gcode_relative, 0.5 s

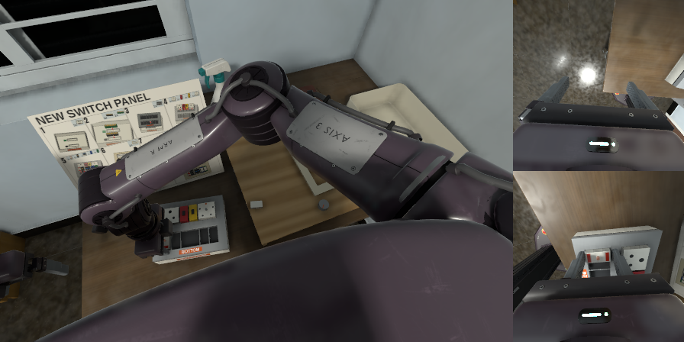R 343 155 63, 0 0 -100, 98 -18 0, 51. L 332 421 127, 0 0 -100, 0 -100 0, 110. Base. Head -20 60. Camera 117 -19 699, 47 -17 -87, -34 -94 0

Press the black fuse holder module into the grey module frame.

T1 G91 G1 X11.7 Y-24.6 Z37.4 A0.0 B0.1 C0.8 S56.8
